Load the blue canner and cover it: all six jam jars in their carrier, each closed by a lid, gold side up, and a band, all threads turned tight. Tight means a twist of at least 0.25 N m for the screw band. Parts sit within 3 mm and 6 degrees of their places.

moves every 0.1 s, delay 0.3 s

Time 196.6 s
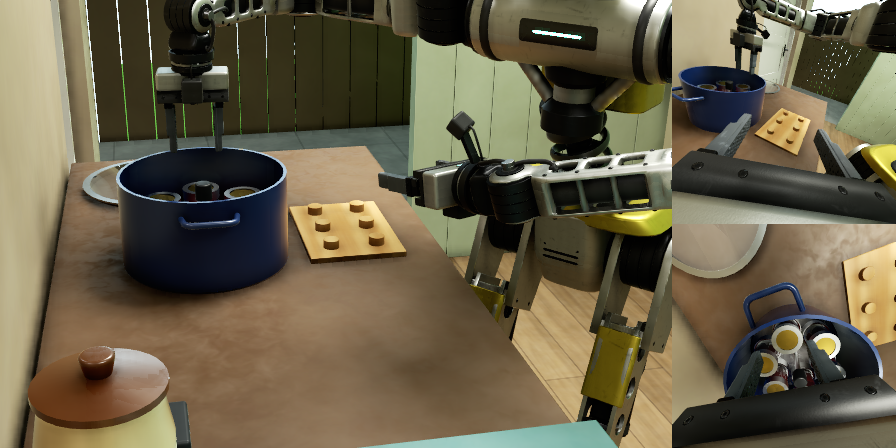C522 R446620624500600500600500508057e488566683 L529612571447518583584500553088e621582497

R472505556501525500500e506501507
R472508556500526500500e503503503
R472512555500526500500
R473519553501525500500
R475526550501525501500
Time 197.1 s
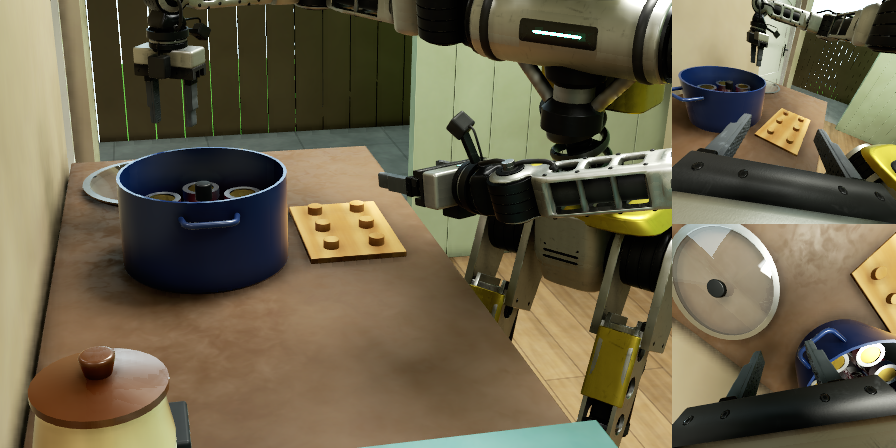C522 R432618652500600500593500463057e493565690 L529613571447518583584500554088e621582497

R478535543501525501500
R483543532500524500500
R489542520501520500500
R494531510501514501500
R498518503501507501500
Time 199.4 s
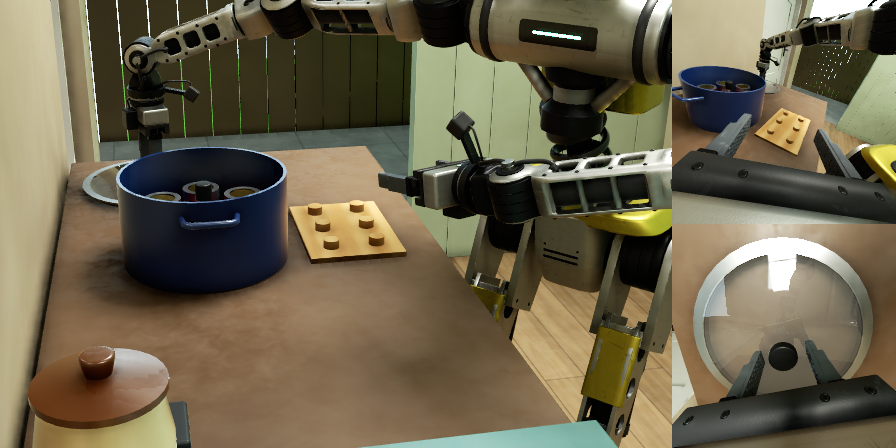C522 R415652685500600500547500412055e482573675 L529612571447518583584500554088e621582497

R500493500500499500500
R500484500500495500490
R501470499500482500500
R502457497500469500500
R503450494500461500500
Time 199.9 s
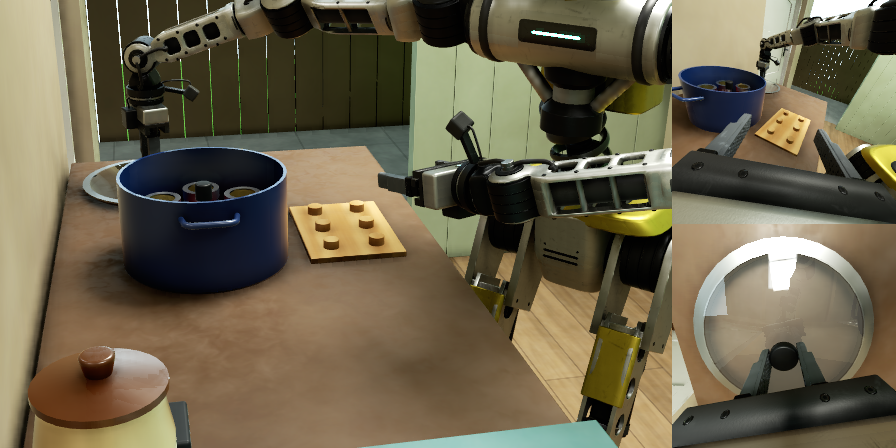C522 R414651685500600500548500412035e482573675 L529613571447518583584500554088e621582497

R504449491499458500500
R506452485499458500500
R509455480499458500500
R512460473500458501500
R514467467500458501500e506500508
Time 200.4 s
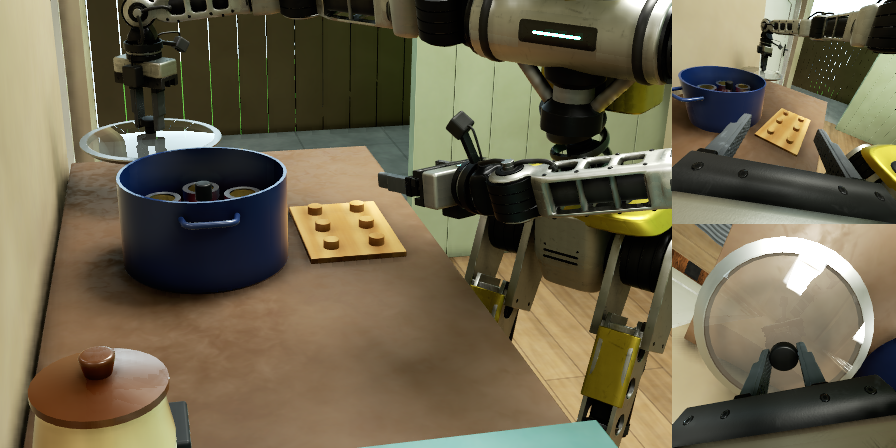C522 R416628682501600500591500458035e487567683 L529612571447518583585500553088e621582497

R516475460499457500500e504502505
R518483457499457499500e502502503
R520491455500458500500
R521496454500458500500
R520498453500458499500
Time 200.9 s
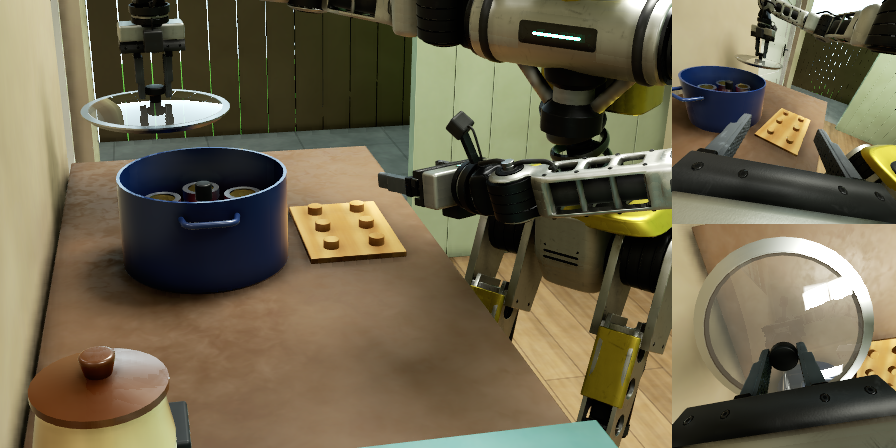C522 R423610666500600500593500536035e491566688 L529612571447518583584500553088e621582497

R520498453499458499500
R519499455499459500500
R518498459500462500500
R514498469500471500500
R509498480500482500500
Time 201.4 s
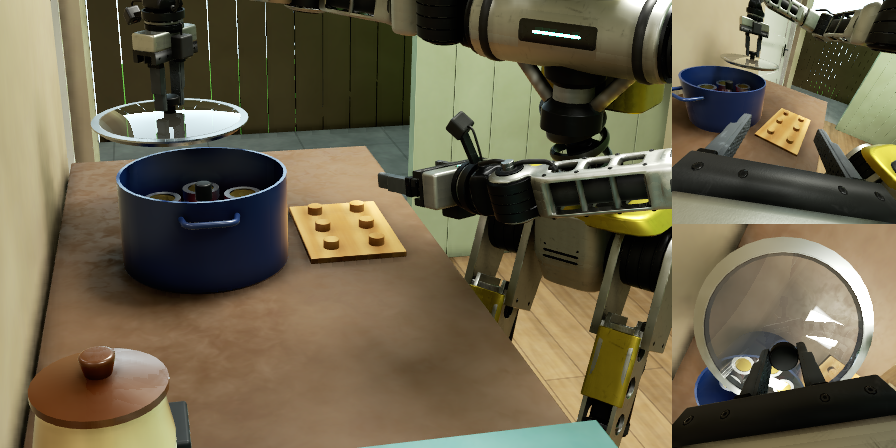C522 R434609641500600500541500591035e490566686 L529613571447518583584500553088e621582497

R504498492499492500500
R501498498
hold
hold
hold
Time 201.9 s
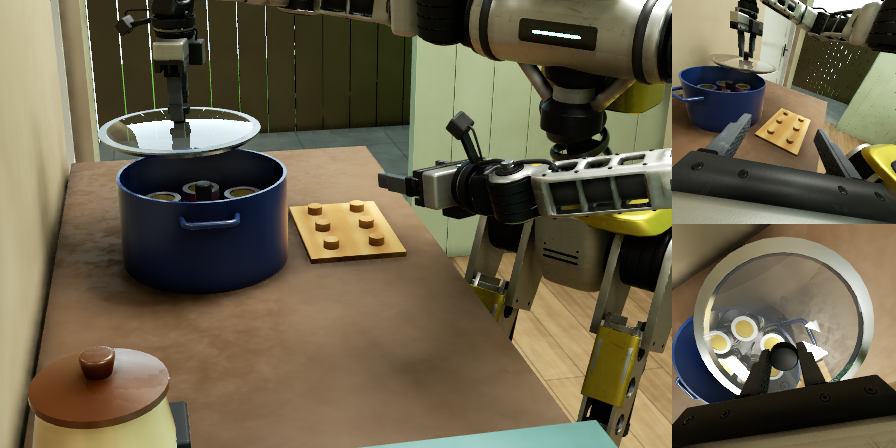C522 R439609630500600500503500600035e487566683 L529613571447518583584500553088e621582497

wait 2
R502499495
R505499489
R510500478
R514500470
R516501464
R517501463
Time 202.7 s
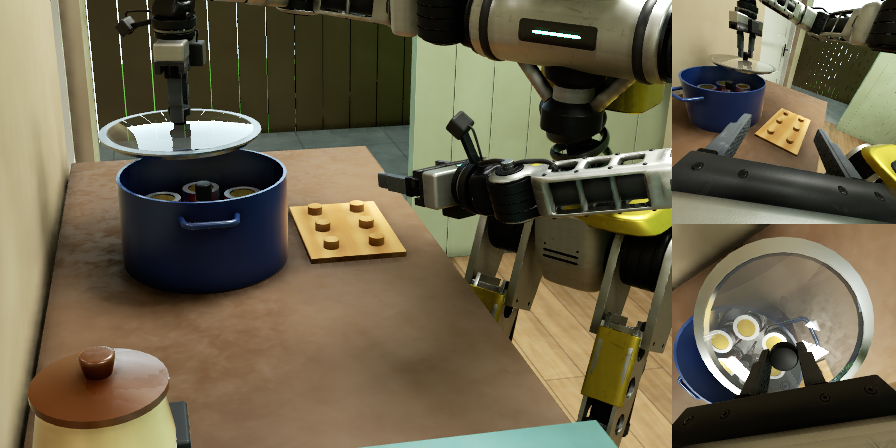C522 R440610628500600500504500600035e486566682 L529613571447518583584500554088e621582497

R517501464
R515500467
R511500475
R507501484
R503506493500500500500
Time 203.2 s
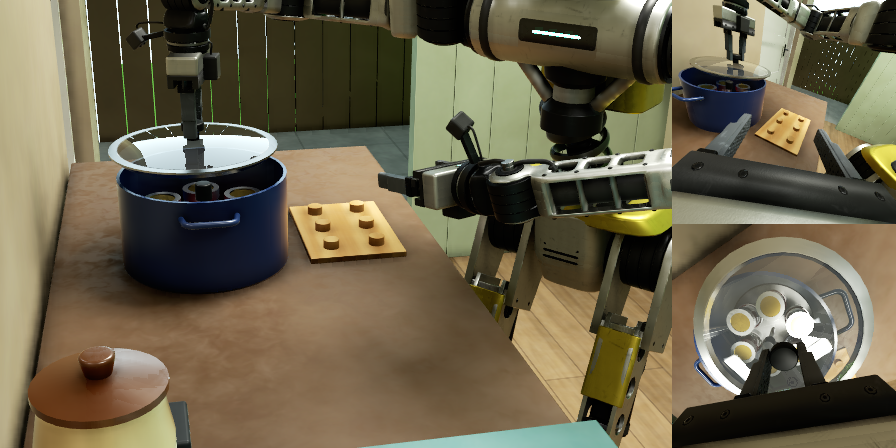C522 R448611610500600500504500600035e481568673 L529613571447518583584500554088e621582497

R501511498
R501512501
R501510501
R500505500
R500502500
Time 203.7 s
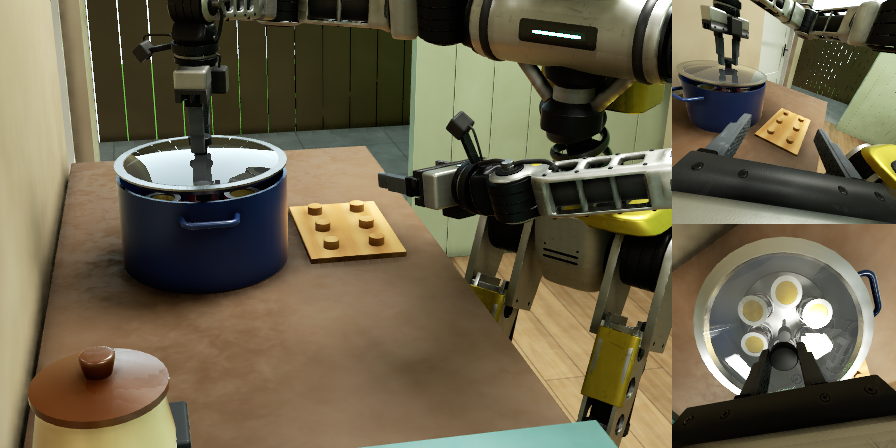C522 R452614602500600500504500600035e478569668 L529613571447518583584500553088e621582497

hold
hold
hold
R500500500500500500521
hold
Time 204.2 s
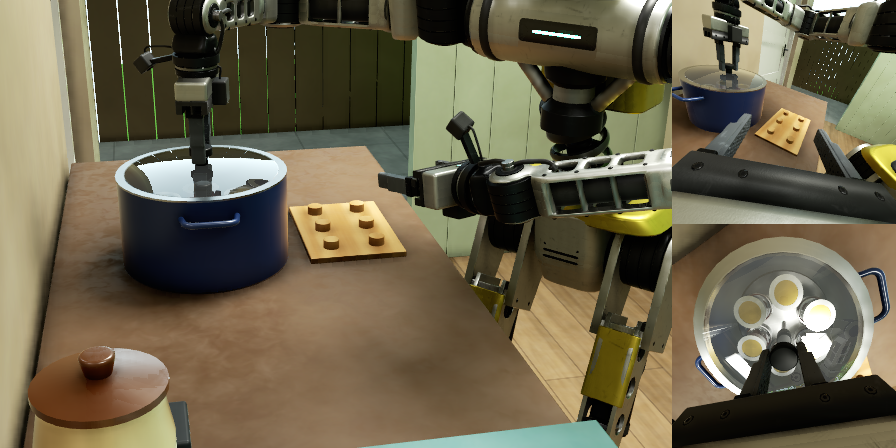C522 R452618602500600500503500600035e479569669 L529613571447518583584500554088e621582497

hold
hold
R500498500
R501493500e499496501
R501483499e498495499
R503471497e497495496
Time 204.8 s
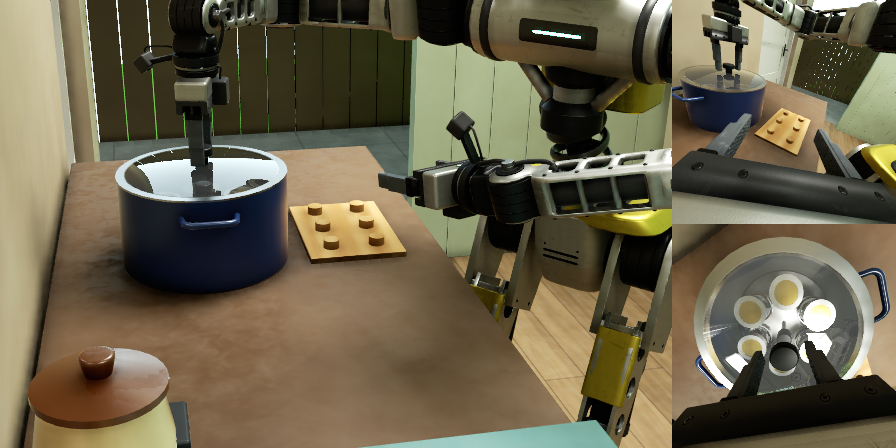C522 R452618602500600500503500600056e478569669 L529613571447518583584500554088e621582497

R511465491e497495491
R522465480e494494484
R532471471e491493475
R539480465
R541488464
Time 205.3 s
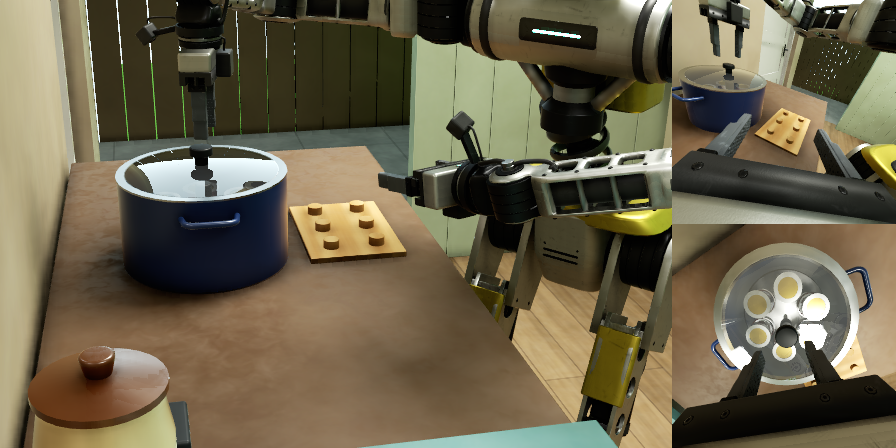C522 R455605599500600500504500600056e478567667 L529612571447518583584500553088e621582497

R540493464
R533497471
R522499480
R512500489
hold
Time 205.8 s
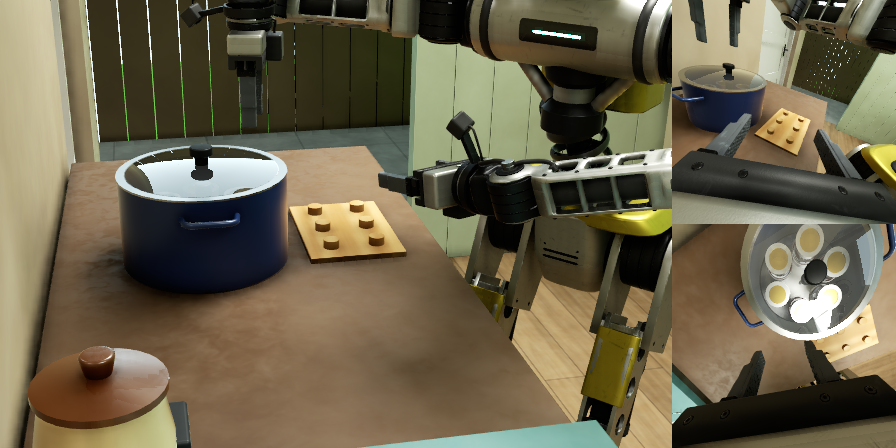C522 R475597581499600500503500600056e473564651 L529612571447518583584500554088e621582497

R501500499
hold
hold
hold
hold
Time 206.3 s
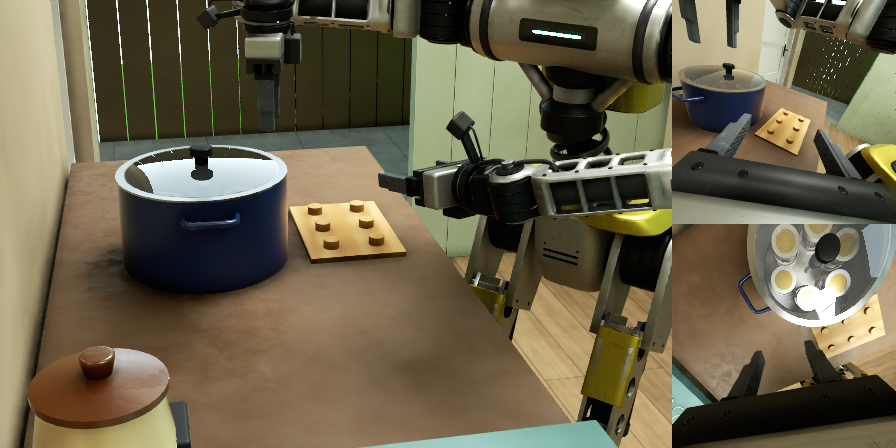C522 R480597577500600500504500600056e472564645 L529612571447518583584500553088e621582497

hold
hold
hold
hold
hold
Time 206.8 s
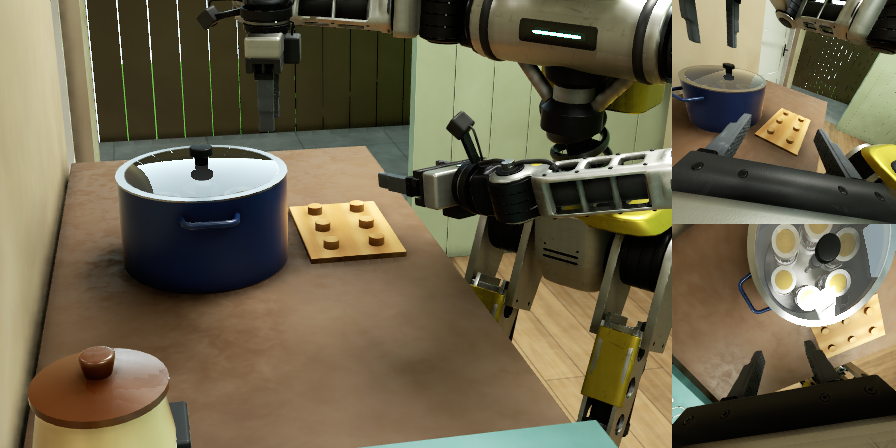C522 R480597577500600500503500600056e472564645 L529612571447518583584500554088e621582497

done
